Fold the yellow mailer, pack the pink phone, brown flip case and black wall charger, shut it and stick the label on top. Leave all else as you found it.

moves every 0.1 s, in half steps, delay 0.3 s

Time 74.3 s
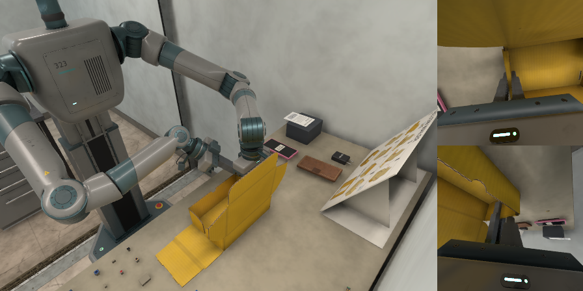C537 R510658421578563499501500600000e393621367 L516673413501600500428501431009e507609496

R501506502
R499518503 L496506501501502502500
R497526499 L495510503
R493530497 L495514503
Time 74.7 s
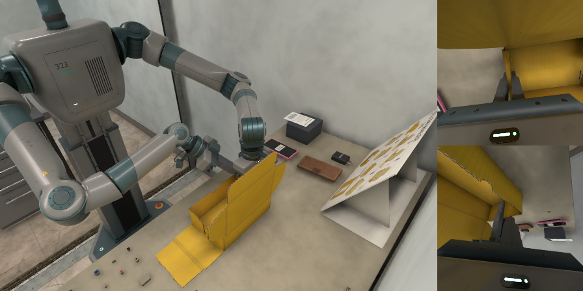C537 R508656419575566498503500600000e394619365 L516673412501600500428500431009e507609497

R492538495 L495518503503502498500
R492548495 L496518505
R492554495 L499520506503502498500
R494556494 L499520506503502498500
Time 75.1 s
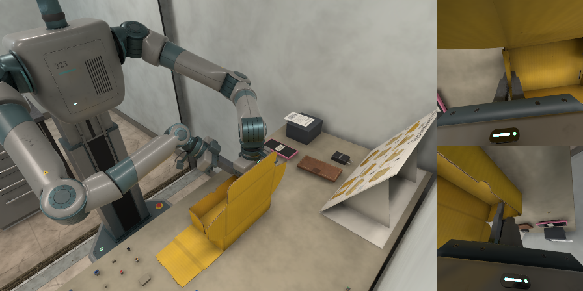C537 R509657419576565498503500600000e394619366 L516673412500600500428500431009e507609497

R494556494
L500516507505502497500
hold
hold
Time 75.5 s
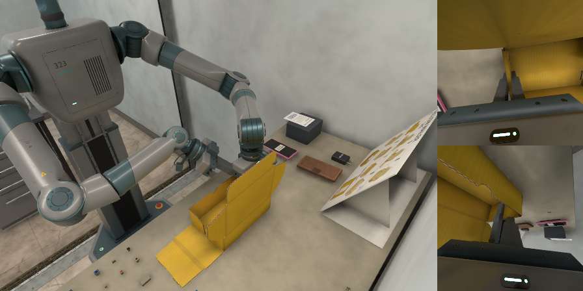C537 R508658419577563498502500600000e392621366 L516674412501600500427501431009e507609496

hold
R497524499 L498518504501502502500
R497498499 L496518501499502503500
R491476497e517468489
R480458491498500511500e514456477 L496518501499500503500
R457454471494490523500
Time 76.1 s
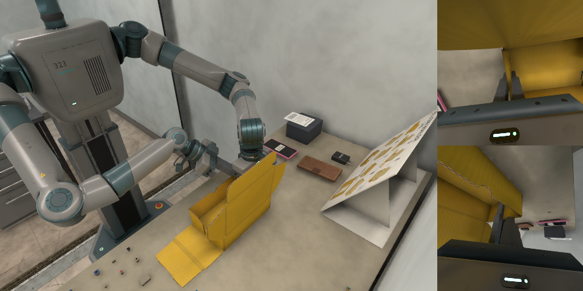C537 R508658419578563498502499600000e392621366 L516674412502600501427502431009e507609496

R436466449490482540500
R421482430486474555500
R414490423484468563500
R412492419483466566500
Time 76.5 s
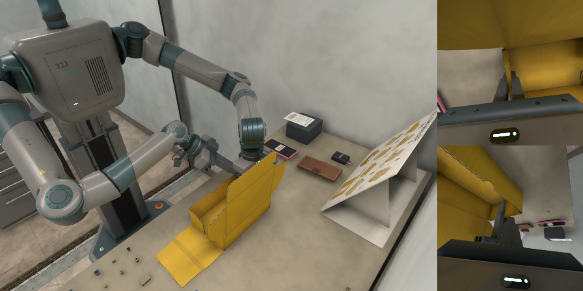C537 R506654418573568498502501600000e394616363 L516674412501600500427500431009e507609497

R410490420484466568500
R410490420484468568500
R409490419484464563500
R407494420486448548500
